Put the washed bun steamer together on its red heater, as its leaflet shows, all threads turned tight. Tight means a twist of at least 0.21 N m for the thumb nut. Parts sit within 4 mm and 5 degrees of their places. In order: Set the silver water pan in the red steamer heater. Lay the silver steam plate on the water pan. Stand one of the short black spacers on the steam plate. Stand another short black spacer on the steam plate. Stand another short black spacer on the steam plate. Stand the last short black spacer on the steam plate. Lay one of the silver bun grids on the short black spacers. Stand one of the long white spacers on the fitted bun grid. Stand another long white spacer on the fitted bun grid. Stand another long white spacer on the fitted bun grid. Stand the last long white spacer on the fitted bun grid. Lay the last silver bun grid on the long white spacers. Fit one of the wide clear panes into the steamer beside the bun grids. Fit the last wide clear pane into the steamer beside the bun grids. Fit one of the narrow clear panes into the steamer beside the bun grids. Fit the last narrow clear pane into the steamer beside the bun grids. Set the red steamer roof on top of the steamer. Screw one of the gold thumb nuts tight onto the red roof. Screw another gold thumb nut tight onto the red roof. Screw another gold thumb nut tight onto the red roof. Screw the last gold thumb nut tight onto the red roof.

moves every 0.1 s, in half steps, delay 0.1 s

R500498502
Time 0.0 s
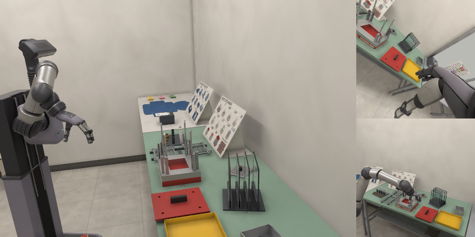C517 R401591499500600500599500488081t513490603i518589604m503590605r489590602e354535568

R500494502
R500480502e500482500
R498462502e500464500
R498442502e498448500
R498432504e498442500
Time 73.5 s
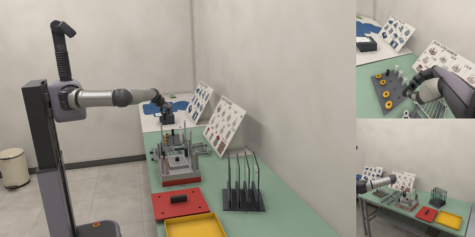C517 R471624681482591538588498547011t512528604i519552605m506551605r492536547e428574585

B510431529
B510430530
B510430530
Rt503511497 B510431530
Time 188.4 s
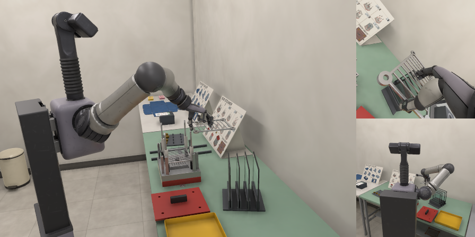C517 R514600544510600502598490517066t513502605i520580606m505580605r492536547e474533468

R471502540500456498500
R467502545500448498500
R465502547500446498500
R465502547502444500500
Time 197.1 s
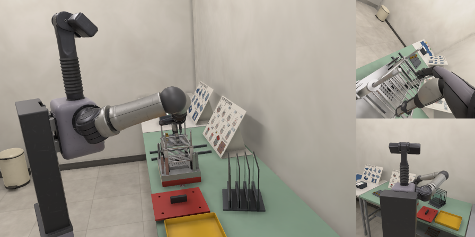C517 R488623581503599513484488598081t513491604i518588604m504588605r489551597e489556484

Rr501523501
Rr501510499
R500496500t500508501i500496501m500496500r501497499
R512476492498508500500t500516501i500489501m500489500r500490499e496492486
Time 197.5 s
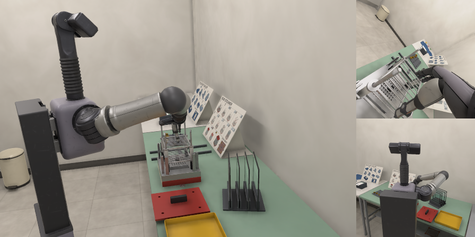C517 R488623581503599513484488598081t513490603i518589604m504589606r489588603e489556484

R530450480498520500500t500515501i500487501m500489500e490476472
R551418463498534500500t500512500i500488500m500489500r500489500e479456454
R569398449496546502500t500512500i500489500m500488500r500487500e471444442
R589398435496558502500t500513500i500489500m500488500r500488500e467446439
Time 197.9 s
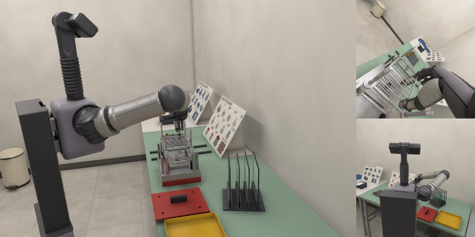C517 R494615578504599511496489599056t513507605i518574606m504576606r489575602e486550478

R605412424496568504500t500514500i500489500m500488500r500488500e467454439
R619444414496574504500t500511500i500488500m500488500r500488500
R626474408496578506500t500508500i500488500m500487500r500489500
R630506406496578506500t500503500i500494500m500494500r500495500
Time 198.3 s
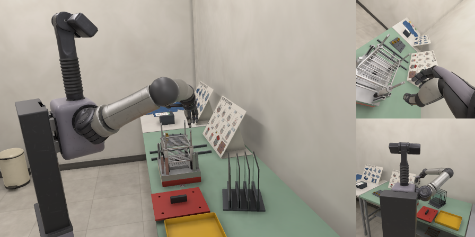C517 R508603567505600508527491596030t513520605i518562606m504563606r489561602e482545471

R630526406498578506500t500503500i500495500m500494500r500497500e492496484
R630540408498578504500t501508498i500494499m500498499e500504494
R630546408498578504500t500501500i500498500m500498500e506510506
R630548406496578504500e512514516
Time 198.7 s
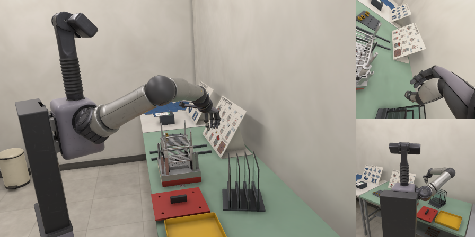C517 R529605552504600505565494576016t513525605i518553606m504555606r489555602e481544467

R628548406496576504500i500502500
R628548406496576504500
R626548408498576506500
R615552418498568504500
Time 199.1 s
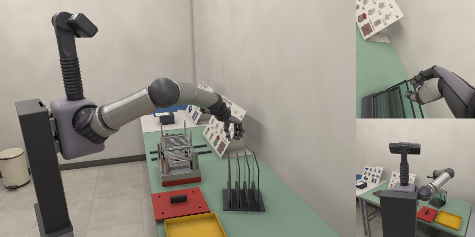C517 R553614535501600502593498538016t513525605i518553605m504554606r489555602e484547473

R597556430498558504500
R565560453498540502500
R536560473
R514544490
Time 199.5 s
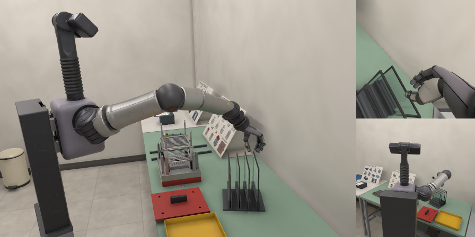C517 R568623524499600501600501508016t513525605i518554605m504554606r489555602e488554480

R504524498500504498500e506518506
hold
R498500502
hold
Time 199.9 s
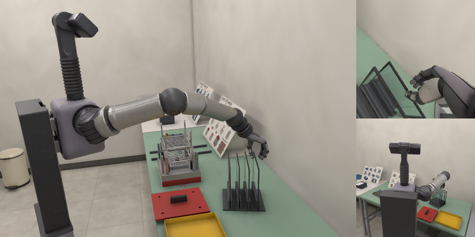C517 R569628524499600501600501506016t513525605i518554605m504554606r489554602e488556481

hold
R496508500
R496518502498500500500
R496528502
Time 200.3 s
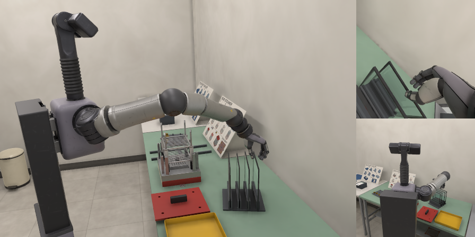C517 R569629523499600501600501506016t513525605i518554605m504554606r489554602e489557481

R496528502
R496526500
R496524500
hold
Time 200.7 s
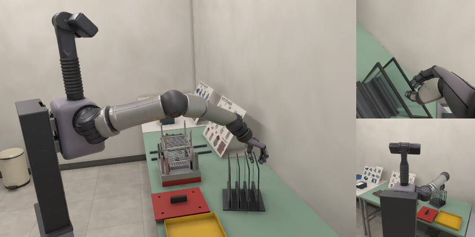C517 R569634524499600500600501506016t513525605i518554605m504554606r489554602e489558482

hold
hold
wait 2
Rt500506500i500495500m500494500r500495500
hold
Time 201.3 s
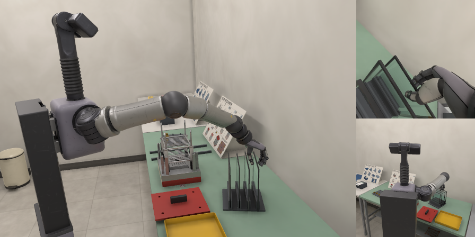C517 R569635524499600500600501506016t513525605i518554605m504554606r489554602e489559483

Rt500506500i500495500m500494500r500495500
Rt500506500i500495500m500494500r500495500
Rt500505500i500495500m500494500r500495500
Rt500506500i500494500m500494500r500495500
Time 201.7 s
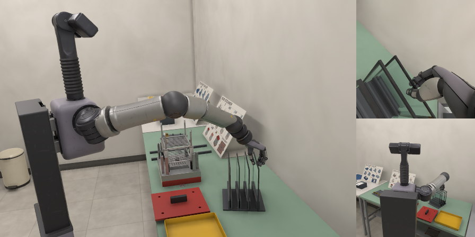C517 R569635524499600500600501506003t513532605i518548606m504546606r489548602e489559483

R498484500t501510496i499495498m500498498r500494500
R498456500t503526486i499486493m500494495
R498418502t506539473i498478486m501489492
R498378502t506539471i498475485m501487492r502493497e484454476
